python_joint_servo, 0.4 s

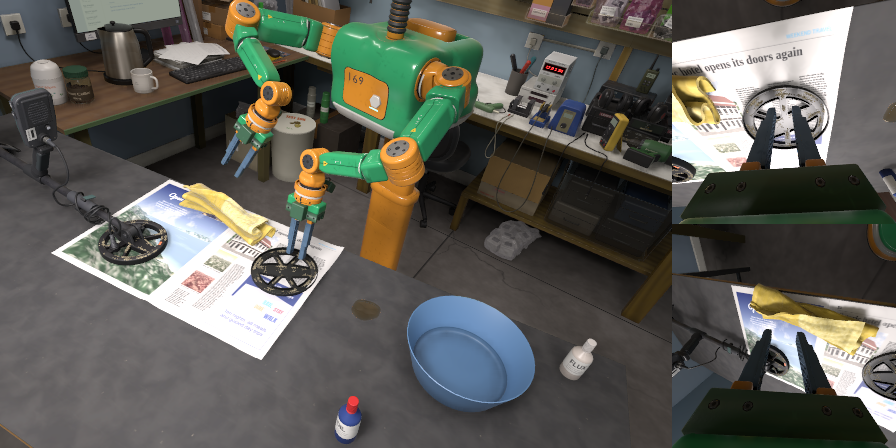R joints 106 32 -127 121 67 -80 76, 369 -194 142, 30 -35 -89, -22 88 -42, 36. L joints 68 17 -104 93 52 -74 102, 368 55 32, 23 7 -97, -26 97 0, 23. Torso joints 880. Camera 898 605 721, -61 -50 -61, -70 71 11
right.servo_j([1.841, 0.560, -2.220, 2.111, 1.173, -1.388, 1.330])
right.gripper.move(0.036)
left.servo_j([1.185, 0.297, -1.819, 1.629, 0.905, -1.297, 1.783])
left.gripper.move(0.023)
torso.move(0.880)

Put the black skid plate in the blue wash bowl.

left.servo_j([1.158, 0.283, -1.829, 1.594, 0.882, -1.274, 1.781])
